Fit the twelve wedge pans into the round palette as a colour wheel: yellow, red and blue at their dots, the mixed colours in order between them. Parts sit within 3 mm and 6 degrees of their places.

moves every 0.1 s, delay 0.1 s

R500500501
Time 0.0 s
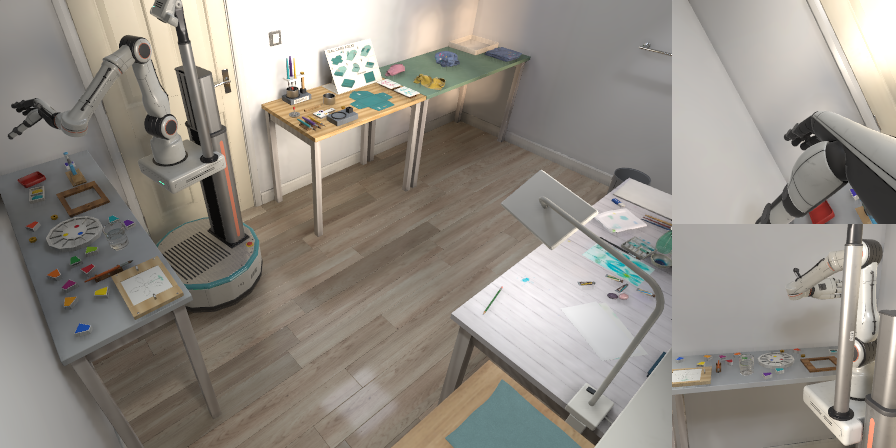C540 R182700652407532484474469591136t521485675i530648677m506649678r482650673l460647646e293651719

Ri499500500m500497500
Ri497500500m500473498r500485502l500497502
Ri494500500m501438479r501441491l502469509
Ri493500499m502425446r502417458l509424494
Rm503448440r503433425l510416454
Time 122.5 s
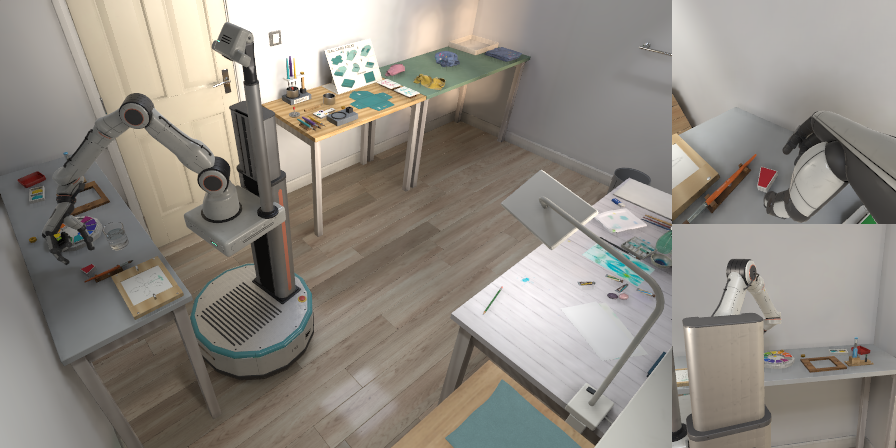C540 R260783549545583467443498418049t521518676i521614678m509562605r486557594l470555585e327669610

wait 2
R509507495t500506500i500494500
R515516489t500512500i500489500
R517523487499501500500t500512500i500488500
R514524490t500510500i500488500
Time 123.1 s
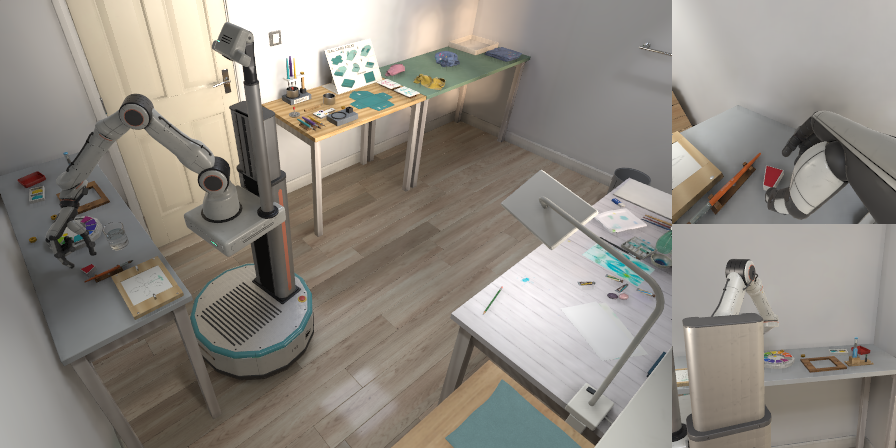C540 R264788545545583467443498418036t521526677i521606678m509562605r486557594l470555585e327670608

R509519494t500509500i500489500
R505512498t500509500i500495500
R501505500t500503500i500496500
R501502501t500500499
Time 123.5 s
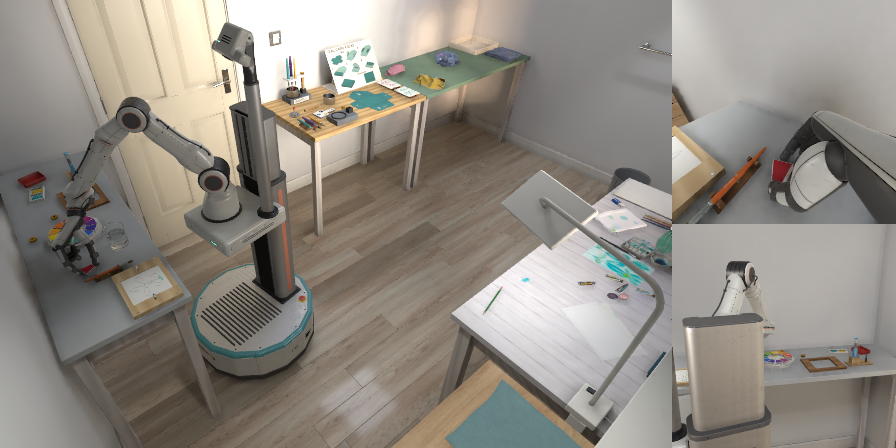C540 R267795543545583466443497418022t521536677i521597678m509562605r486557594l470555585e325671607

R501501500t500504498i501491498m500500497r500501497l501501497
Rt500510498i501487497m500499495r500500496l501501496
Rt500511498r500500496
Rt500512498m500500495r500500496l501501496
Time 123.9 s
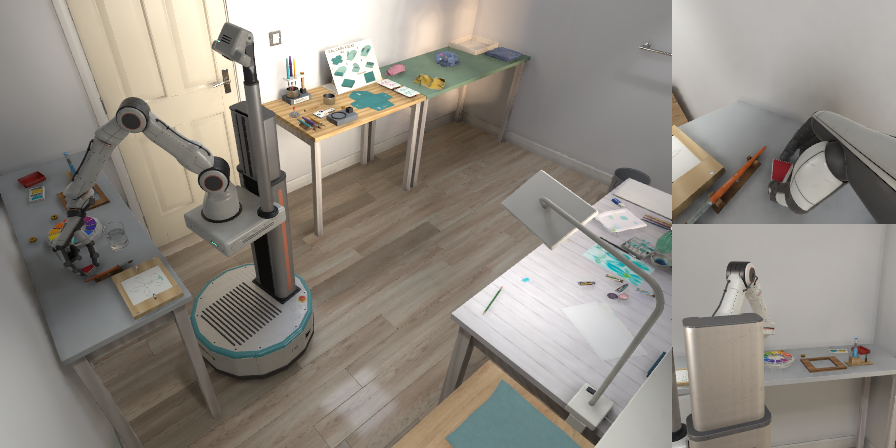C540 R267796543545583466443497418021t522535676i521594678m509561602r486557590l470556582e325672607

Ri502488497m500500495r500500496
Rm500500496r500501496l501501497
R501498501m500500496r500501496l500501497
R500488504500503500500m500500496r499501496l500500497
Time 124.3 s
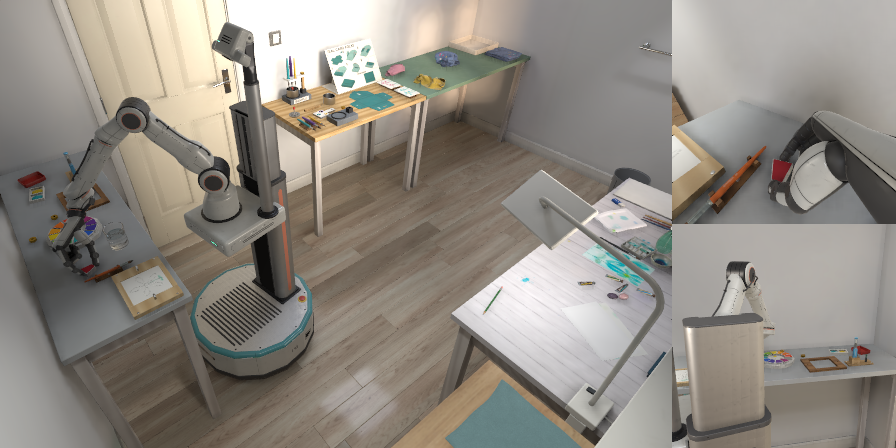C540 R267796543545583466443497418021t522535676i522594678m509561596r486558585l470558577e325672607

R498477508500507500500m500500496r499501496l500501497
R494471517500514500500m500501496l500501497
R491472524500521500500
R489476529500525500500t501512498m500502498r500502498l500501498
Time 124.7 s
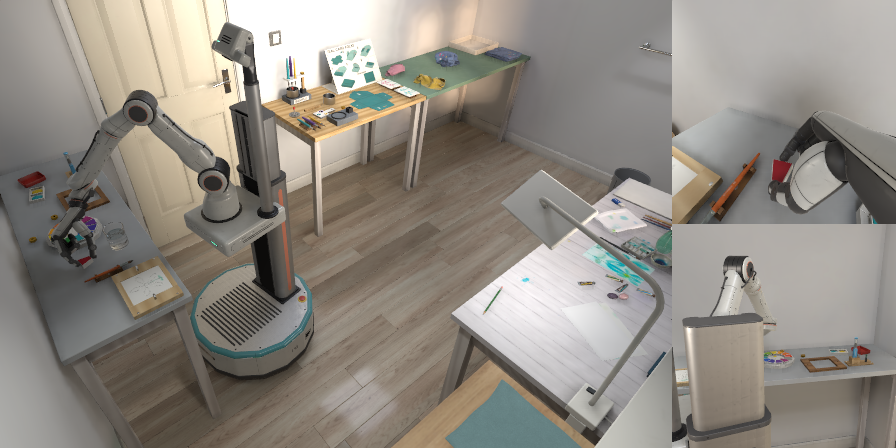C540 R265787548539583460430498428022t521535676i522594678m510562591r486559581l469559573e332666609

R488481531500528500500
R488486531500528500500
R488488532500529500500
R487490530501529500500
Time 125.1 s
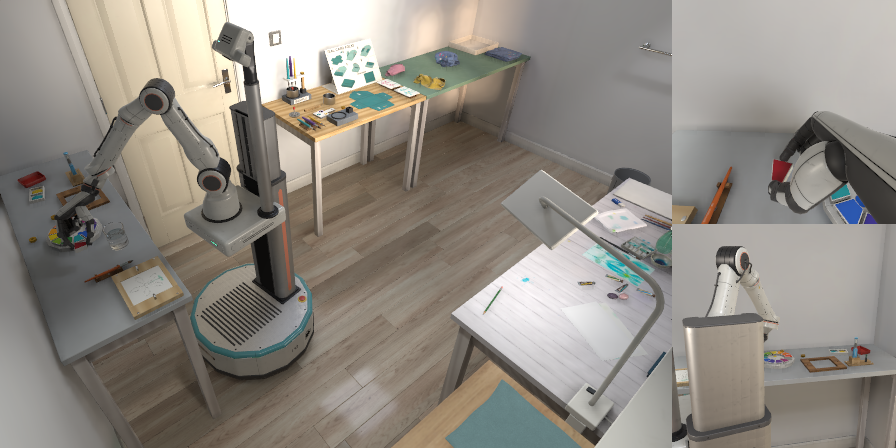C540 R258779560519582446407497463022t521535676i522594678m510564589r486560580l469560572e347658614

R487492529501529500500
R488494529501528500500
R488495528501527500500
R490496524501524500500
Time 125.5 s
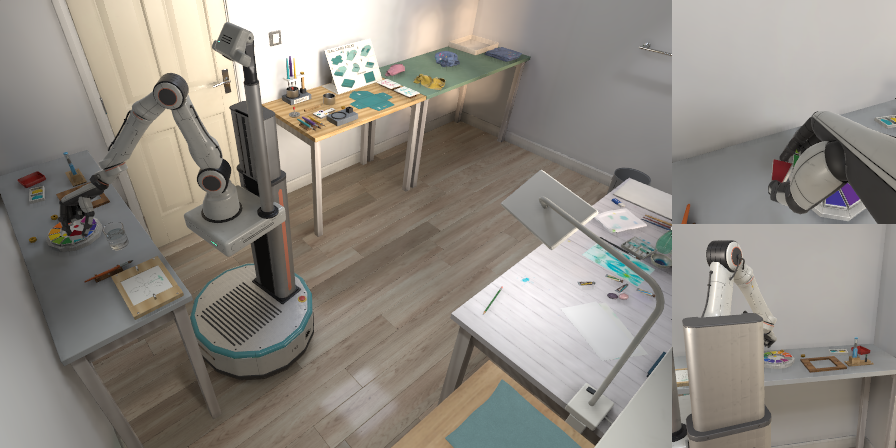C540 R251776573495582443400498505022t521535676i522594678m510564589r486560580l469560572e359654615

R492498519501520500500
R493499515501516500500
R494499512501514500500
R495499511500512500500
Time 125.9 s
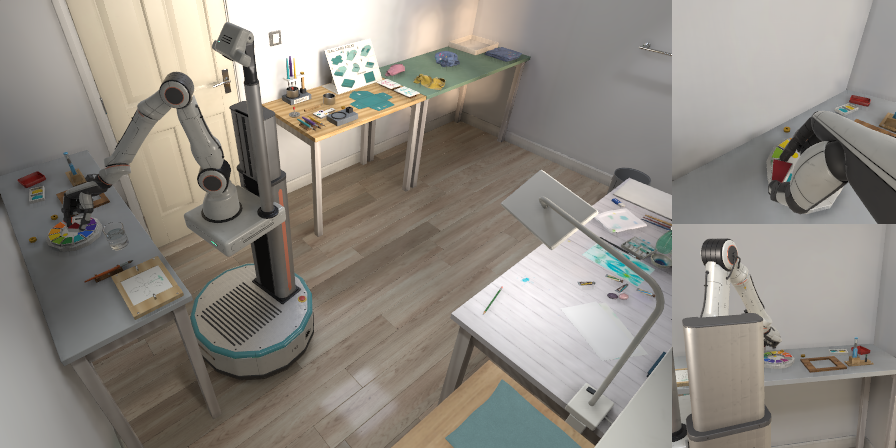C540 R247775581480582447406498533022t521535676i522594678m510564589r486560580l469560572e365653615

R496499509500510500500
R496499508501509500500
R496499508501508500500
R497499508500508500500
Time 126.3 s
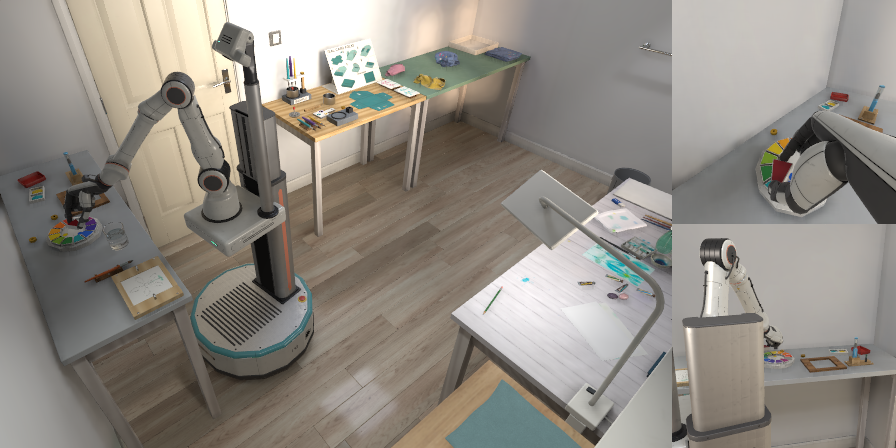C540 R244775585472583451412498547022t521535676i522594678m510564589r486560580l469560572e366653614

R496499509500509500500
R496500509500509500500
R496500510500509500500
R496500510500510500500
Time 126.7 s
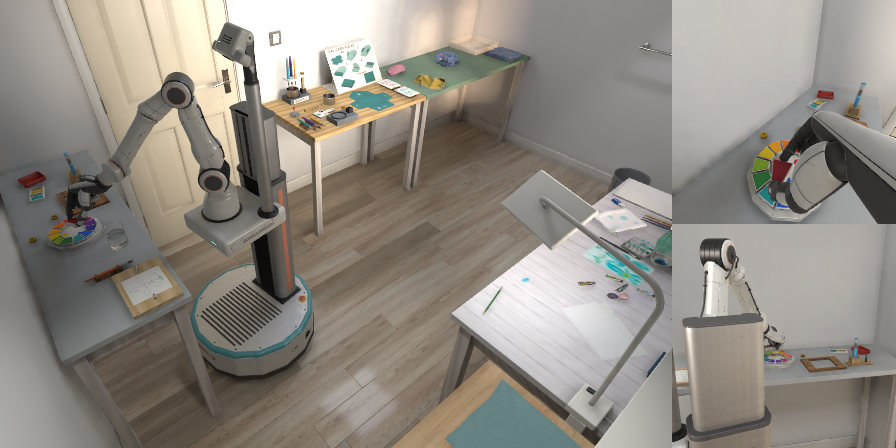C540 R242775589466582455418498558022t521535676i522594678m510564589r486560580l469560572e366653614

R495500511501512500500
R494501513501514500500
R492503516500517500500
R491504518500520500500
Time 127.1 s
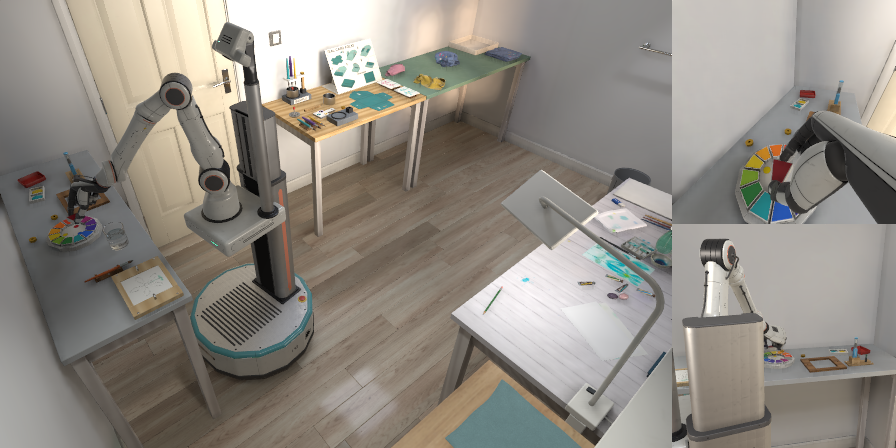C540 R239775595458582462431498572022t521535676i522594678m510564589r486560580l469560572e364653613

R489505521500523499500
R487507523500526499500
R487510523500527500500
R489511520501524500500
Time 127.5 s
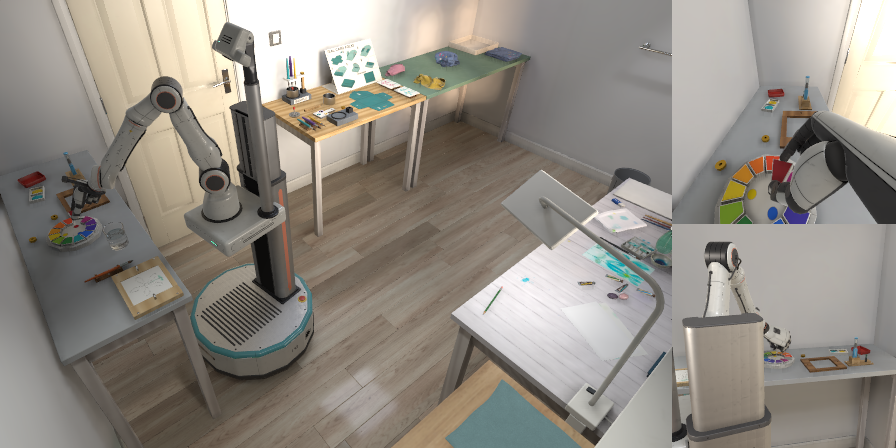C540 R233778605448583478460499591022t521535676i522594678m510564589r486560580l469560572e357655610

R491512517501519500500
R493513512501513500500
R496511507500508500500
R498506503
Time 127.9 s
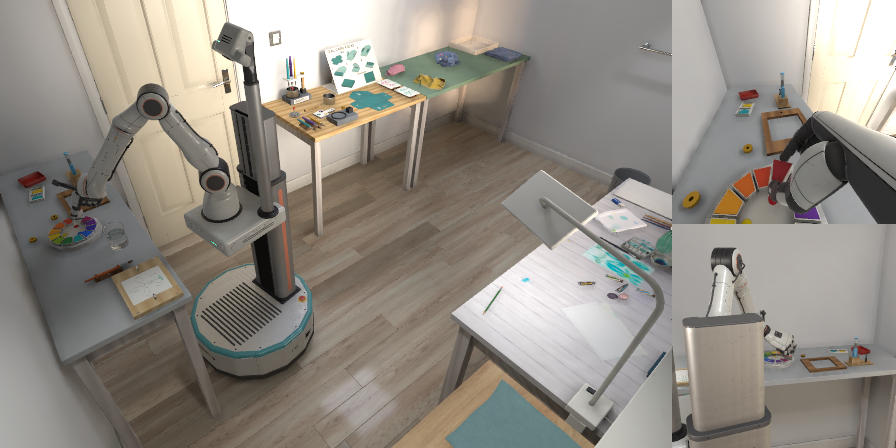C540 R229784612445583492483498599022t521535676i522594678m510564589r486560580l469560572e345659606

R500502501
hold
hold
hold
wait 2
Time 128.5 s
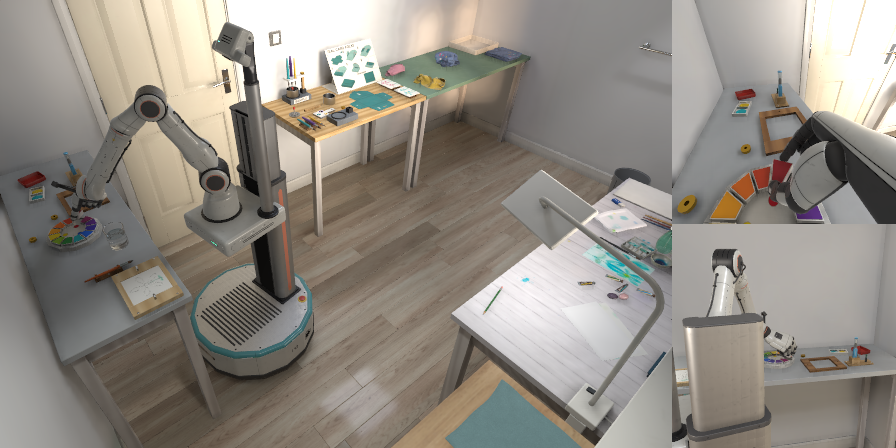C540 R229785613444583493485498599022t521535676i522594678m510564589r486560580l469560572e343660605

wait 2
R500504501502501501500
R499508503503501502500
R499510502504500501500
R500509501505500501500t502512497i501489497r499501500
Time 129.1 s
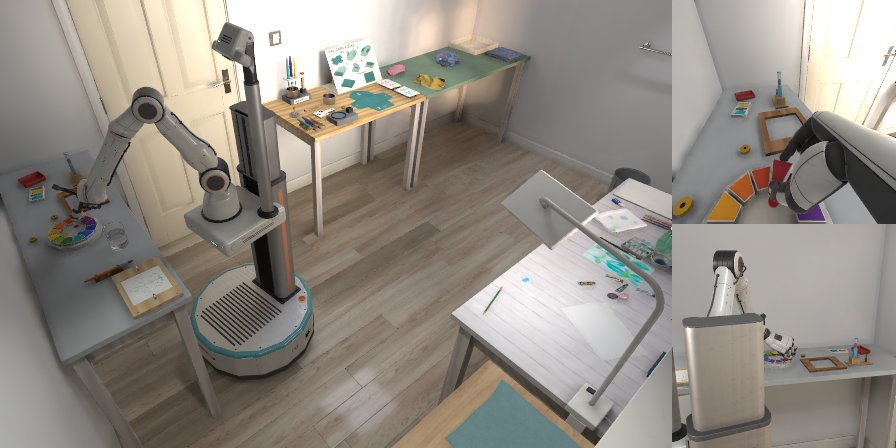C540 R228787614443582496486495599022t521535676i522594678m510564589r486560580l469560572e341662604

R501508500505500501500
R501507500503501501500
R501503499
R501501497500500500500
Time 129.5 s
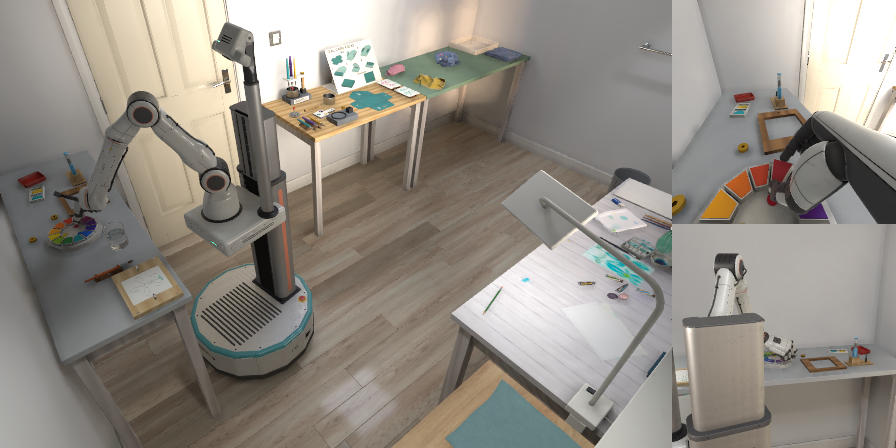C540 R228791614442582501486490599022t522536676i521594678m510564589r485561580l469560572e337664602

R501500497498500500500
R501500498495500499500
R501500501493500499500
R501501503493499499500
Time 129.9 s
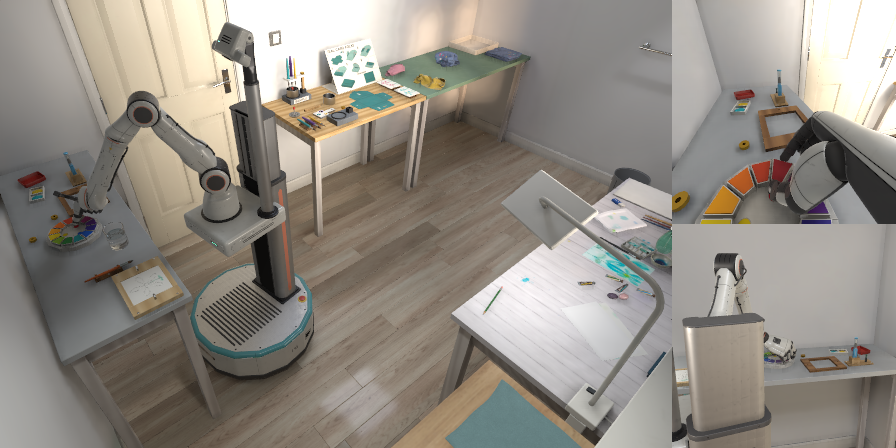C540 R228791612443582497486494599022t522536676i521594678m510564589r485561580l469560572e337664602

R501501503495499499500
hold
hold
Rt500508498i501491498
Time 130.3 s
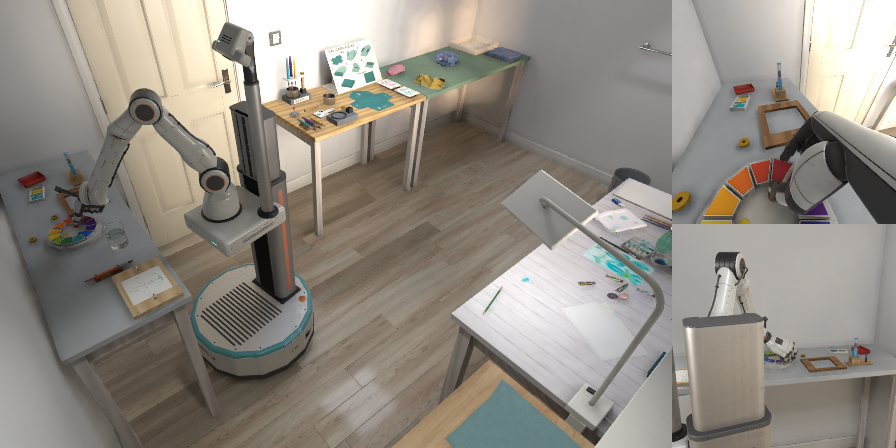C540 R229792613444582492486500599022t522536676i521595678m510564589r485561580l469560572e338663604

R501500500t500503500i500497500
Rt500499500i500501500
Rt500499500i500501500
R501499500t500499500i500502500
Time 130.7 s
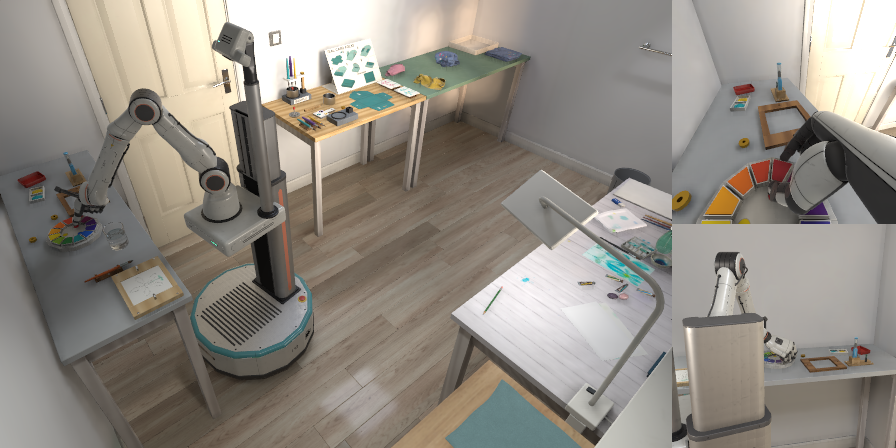C540 R229792613444582492486500599024t522534676i521596678m510564589r485561580l469560572e338663604

R501498500t500498500i500503500
R501495500t500494500i500507500m500499502r500499502l500499502
R501490500t500489500i500512500m500499508r500500505
R502482500t500486500i500515500m500497510r500498505l501497507
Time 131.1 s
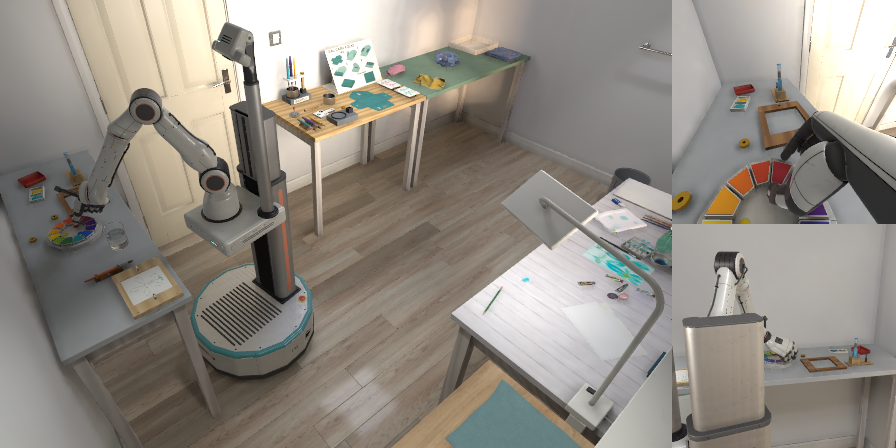C540 R229791613444582492486500599031t522530676i521601678m510563591r485560581l468559573e339663604

R504474501t500491500m499499510r500497509l502496506
R512464501m499500507r500498507l501498507
R522457502501500500500m500501505r500499507l501499505
R535458502r500500503
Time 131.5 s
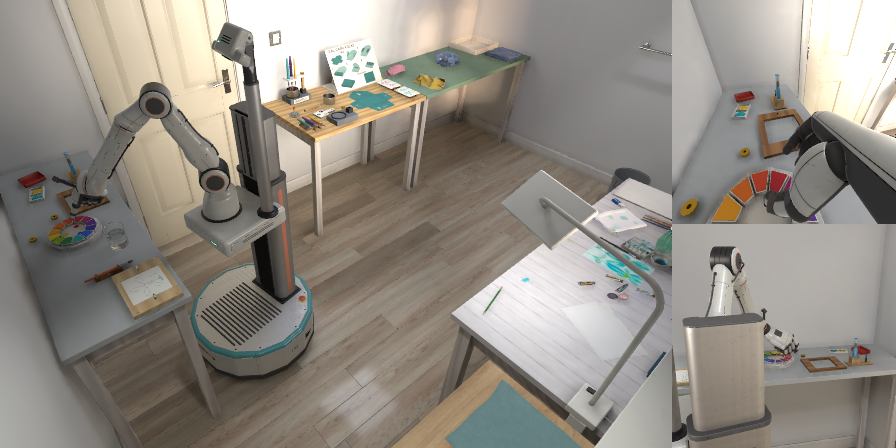C540 R232778613444582492486500599048t522519676i521614678m509561603r486558591l469555581e347658606

R544464503r500500502l501500502
R545475503m500500501
R540485503501500500500
R529493502
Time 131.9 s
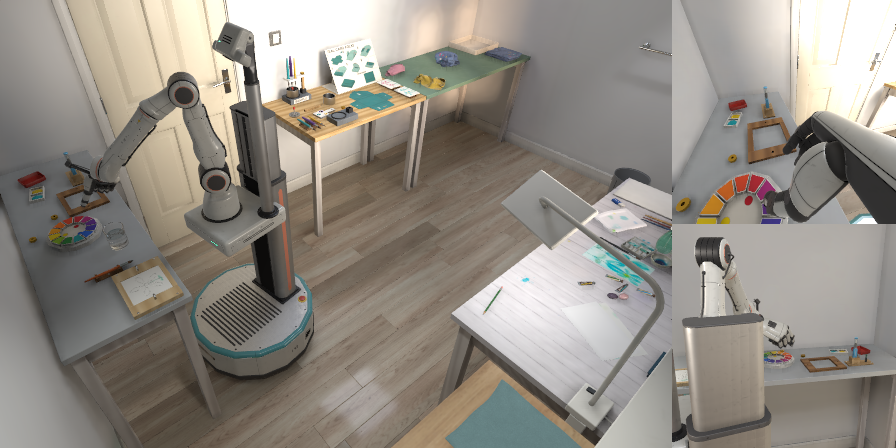C540 R250764614443582493486499599048t522518676i521614678m509562605r486557593l470555584e370652612

R520497501
R511499501
R505500501
hold
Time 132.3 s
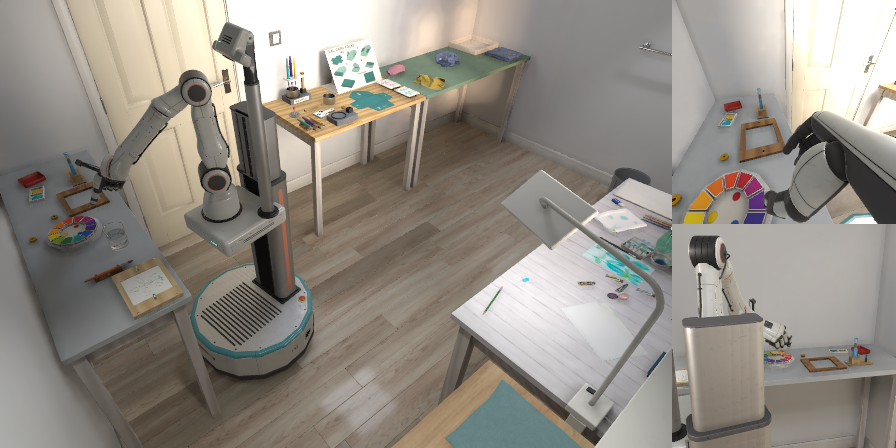C540 R258763615443582493486498599048t522518676i521614678m509562605r486558594l470555584e380651615

hold
hold
hold
hold
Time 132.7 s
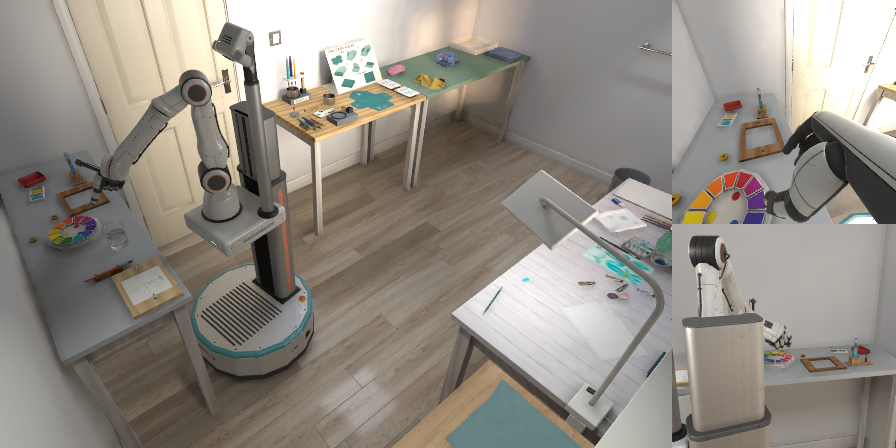C540 R258763615443582494486498599048t522518676i521614678m509562605r486558594l470555584e380651616

hold
hold
hold
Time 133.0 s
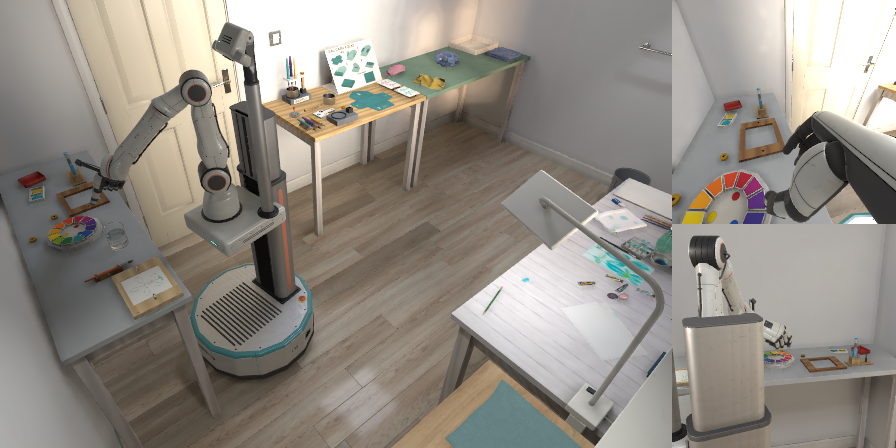C540 R258763615443582494486498599048t522518676i521614678m509562605r486558594l470555584e380651616

hold
R500500500
hold
hold
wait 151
done
